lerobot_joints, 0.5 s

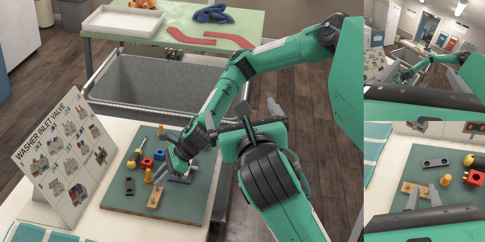R joints 36 48 -68 103 16 -58 -112, 608 -263 82, 62 -2 -79, -3 -100 0, 23. L joints 44 22 -6 109 -66 86 -19, 519 124 595, -14 -99 -7, -97 12 21, 110. Torso joints 860. Base. Camera 786 743 1028, -20 -80 -57, -98 22 4
{"right_j1.pos": 36.2, "right_j2.pos": 47.8, "right_j3.pos": -68.3, "right_j4.pos": 102.8, "right_j5.pos": 16.0, "right_j6.pos": -58.4, "right_j7.pos": -112.2, "right_grip.pos": 21, "left_j1.pos": 44.1, "left_j2.pos": 22.3, "left_j3.pos": -5.5, "left_j4.pos": 108.9, "left_j5.pos": -65.6, "left_j6.pos": 85.6, "left_j7.pos": -19.0, "left_grip.pos": 100, "t1.pos": 860.1, "forward.pos": 0.0, "left.pos": 0.0, "turn_left.pos": 0.0}

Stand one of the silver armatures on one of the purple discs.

{"right_j1.pos": 35.3, "right_j2.pos": 47.0, "right_j3.pos": -68.7, "right_j4.pos": 100.5, "right_j5.pos": 14.7, "right_j6.pos": -56.4, "right_j7.pos": -111.8, "right_grip.pos": 21, "left_j1.pos": 44.1, "left_j2.pos": 22.2, "left_j3.pos": -5.5, "left_j4.pos": 108.8, "left_j5.pos": -65.6, "left_j6.pos": 85.6, "left_j7.pos": -19.0, "left_grip.pos": 100, "t1.pos": 860.1, "forward.pos": 0.0, "left.pos": -0.1, "turn_left.pos": 0.0}
